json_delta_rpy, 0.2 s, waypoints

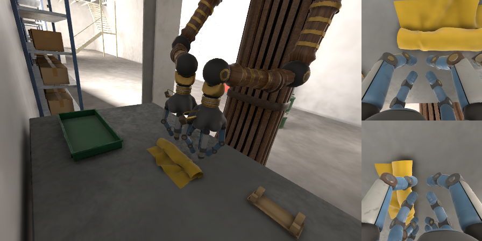R 531 7 867, 0 0 -100, -69 72 0, 35, tips 0 -27 179, 28 0 179, 0 28 178, -28 0 178. L 534 149 865, 0 0 -100, 69 -73 0, 35, tips 0 28 179, 28 0 178, 0 -27 178, -27 0 178. Base. Camera 939 468 1199, -61 -68 -40, -77 63 11

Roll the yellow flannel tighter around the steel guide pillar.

{"right": {"position": {"x": 0.9, "y": 0.1, "z": -16.7}, "rotation": {"roll": -0.1, "pitch": 0.0, "yaw": 0.0}, "thumb": {"thumb_x": 0.0, "thumb_y": -0.2, "thumb_z": 0.1}, "index": {"index_x": 0.2, "index_y": 0.0, "index_z": 0.4}, "middle": {"middle_x": 0.0, "middle_y": -0.2, "middle_z": 0.0}, "ring": {"ring_x": 0.2, "ring_y": 0.0, "ring_z": 0.0}}, "left": {"position": {"x": 1.8, "y": 0.1, "z": -16.7}, "rotation": {"roll": 0.0, "pitch": 0.1, "yaw": 0.0}, "thumb": {"thumb_x": 0.0, "thumb_y": 0.2, "thumb_z": 0.1}, "index": {"index_x": -0.2, "index_y": 0.0, "index_z": -0.6}, "middle": {"middle_x": 0.0, "middle_y": -0.6, "middle_z": 0.2}, "ring": {"ring_x": -0.7, "ring_y": 0.0, "ring_z": 0.9}}, "base": {"forward": 0.2, "left": 0.1, "turn_left": 0.0}}
